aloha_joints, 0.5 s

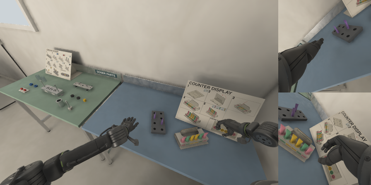R joints 50 109 -93 111 64 -6 26, 340 -524 152, 8 -1 -100, 100 -2 8, 25, tips 12 20 105, 20 58 105, 6 57 105, -8 33 56, -18 33 50. L joints 44 22 -75 108 14 -71 55, 463 -41 114, 8 -3 -100, -90 43 -9, 25, tips 46 -87 62, 23 -121 81, 4 -129 86, -15 -122 82, -33 -103 71. Torso joints 864. Base. Camera 135 -21 693, 74 -17 -65, -22 -98 0
[0.761, 0.384, -1.311, 1.878, 0.244, -1.242, 0.963, 0.31, 0.046, -0.087, 0.062, 0.023, -0.121, 0.081, 0.004, -0.129, 0.086, -0.015, -0.122, 0.082, -0.033, -0.103, 0.071, 0.875, 1.904, -1.622, 1.930, 1.116, -0.110, 0.453, 0.31, 0.012, 0.020, 0.105, 0.020, 0.058, 0.105, 0.006, 0.057, 0.105, -0.008, 0.033, 0.056, -0.018, 0.033, 0.050, 0.864, 0.000, 0.000, 0.000]

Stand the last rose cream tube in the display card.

[0.761, 0.384, -1.311, 1.880, 0.244, -1.244, 0.963, 0.31, 0.046, -0.087, 0.062, 0.022, -0.121, 0.081, 0.004, -0.129, 0.085, -0.015, -0.122, 0.082, -0.034, -0.104, 0.071, 0.744, 1.908, -1.530, 1.906, 1.215, -0.056, 0.387, 0.31, 0.012, 0.021, 0.105, 0.020, 0.058, 0.105, 0.006, 0.057, 0.105, -0.008, 0.034, 0.056, -0.017, 0.033, 0.050, 0.864, 0.000, 0.000, 0.001]
